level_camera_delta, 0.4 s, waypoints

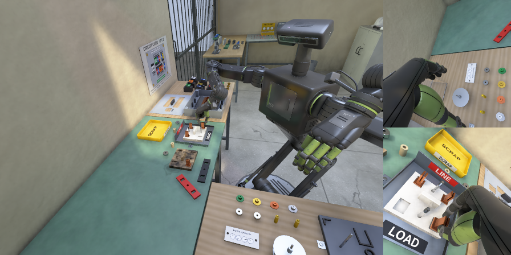R 15 618 913, 0 100 -1, -96 0 27, 5, tips 15 33 124, 16 60 125, 6 45 63, -10 42 56, -22 42 51. L 298 365 346, 0 100 0, 93 0 36, 96, tips 15 12 123, 21 -106 124, 4 -106 125, -13 -107 122, -28 -104 102. Base. Camera 1537, -5 58 81, 100 8 0

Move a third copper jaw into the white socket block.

R498506501502502499495t502512497i501489497m500500500r500501500l500500500 L500500500 B500500500
